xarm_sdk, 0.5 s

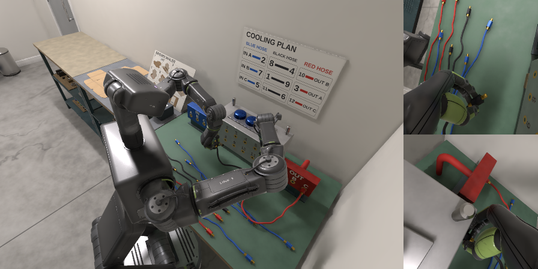R 558 -72 147, -7 34 -94, 30 -89 -34, 9, tips 15 33 124, 24 59 126, 5 55 125, -10 43 56, -22 42 51. L 392 90 151, 50 -17 -85, 78 -33 53, 9, tips 15 -33 124, 24 -59 125, 7 -56 124, -10 -42 56, -22 -42 51. Base. Camera -1 -513 922, 33 63 -70, 90 -45 2
right.set_servo_cartesian([558.4, -72.2, 147.1, -159.9, -2.3, 18.1])
right.set_gripper_position(83)
right.move_thumb(14.6, 32.7, 124.4)
right.move_index(23.8, 58.7, 126.0)
right.move_middle(5.4, 55.5, 125.3)
right.move_ring(-10.1, 42.8, 55.6)
right.move_little(-22.0, 42.0, 50.6)
left.set_servo_cartesian([391.8, 90.0, 151.5, 148.1, -1.9, 68.6])
left.set_gripper_position(84)
left.move_thumb(15.3, -33.4, 123.9)
left.move_index(24.2, -59.2, 125.2)
left.move_middle(7.0, -56.4, 124.4)
left.move_ring(-10.0, -42.3, 55.9)
left.move_little(-22.0, -42.2, 50.9)
base.move(0.0, 0.0, 0.0)

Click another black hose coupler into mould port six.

right.set_servo_cartesian([563.9, -69.2, 148.0, -159.9, -1.9, 16.5])
right.set_gripper_position(0)
right.move_thumb(18.3, 63.7, 111.4)
right.move_index(20.9, 42.2, 119.4)
right.move_middle(5.3, 40.4, 117.3)
right.move_ring(-10.7, 43.7, 55.2)
right.move_little(-21.6, 41.7, 50.9)
left.set_servo_cartesian([391.2, 89.3, 151.8, 148.1, -1.9, 68.6])
left.set_gripper_position(0)
left.move_thumb(18.6, -61.3, 112.4)
left.move_index(21.1, -44.1, 119.3)
left.move_middle(5.5, -43.7, 118.1)
left.move_ring(-10.5, -41.8, 56.5)
left.move_little(-21.7, -42.2, 50.8)
base.move(-0.1, -0.1, 0.0)
